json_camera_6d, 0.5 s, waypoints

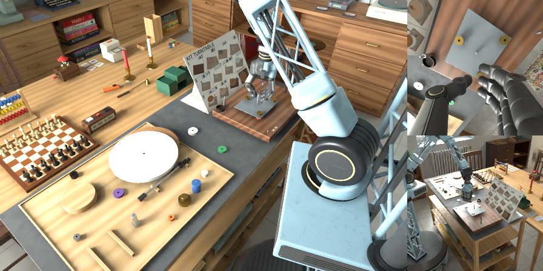R 249 -187 1284, -2 73 69, 98 16 -14, 11, tips 0 -18 176, 30 16 178, 0 16 178, -30 17 179. Base. Camera 1709, -1 -74 -67
{"arm": {"position": [0.249, -0.187, 1.284], "rotation": [0.206, -0.671, 0.713, 0.978, 0.157, -0.135], "gripper": 0.011, "thumb": [0.000, -0.018, 0.176], "index": [0.030, 0.016, 0.178], "middle": [0.000, 0.016, 0.178], "ring": [-0.030, 0.017, 0.179]}, "base": [0.000, 0.000, 0.000]}

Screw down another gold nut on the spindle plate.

{"arm": {"position": [0.241, -0.201, 1.301], "rotation": [-0.496, -0.592, 0.635, 0.868, -0.308, 0.391], "gripper": 0.011, "thumb": [0.000, -0.018, 0.176], "index": [0.030, 0.016, 0.178], "middle": [0.000, 0.015, 0.179], "ring": [-0.030, 0.017, 0.178]}, "base": [0.000, 0.000, 0.000]}
